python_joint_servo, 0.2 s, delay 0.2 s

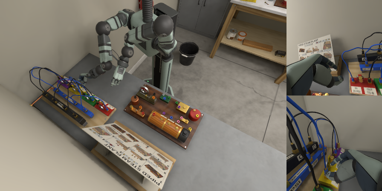R joints 113 -19 35 77 70 14 102, 636 -64 113, 77 16 -62, 21 -98 1, 11, tips 13 22 104, 13 55 105, 6 37 62, -8 34 55. L joints 157 21 46 135 69 12 69, 483 186 265, 49 -22 -84, -62 -77 -15, 14, tips 12 -21 104, 13 -58 105, 5 -37 62, -8 -34 55. Torso joints 735. Base. Camera 643 740 994, -29 -43 -86, -78 62 -5
right.servo_j([1.978, -0.337, 0.610, 1.346, 1.230, 0.243, 1.788])
right.gripper.move(0.011)
right.move_thumb(0.013, 0.022, 0.104)
right.move_index(0.013, 0.055, 0.105)
right.move_middle(0.006, 0.037, 0.062)
right.move_ring(-0.008, 0.034, 0.055)
left.servo_j([2.732, 0.370, 0.803, 2.363, 1.202, 0.209, 1.208])
left.gripper.move(0.014)
left.move_thumb(0.012, -0.021, 0.104)
left.move_index(0.013, -0.058, 0.105)
left.move_middle(0.005, -0.037, 0.062)
left.move_ring(-0.008, -0.034, 0.055)
torso.move(0.735)
base.move(0.000, 0.000, 0.000)

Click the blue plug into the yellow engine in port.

right.servo_j([1.926, -0.328, 0.606, 1.269, 1.219, 0.264, 1.734])
right.gripper.move(0.005)
right.move_thumb(0.013, 0.023, 0.104)
right.move_middle(0.005, 0.037, 0.063)
left.servo_j([2.730, 0.369, 0.803, 2.362, 1.201, 0.210, 1.208])
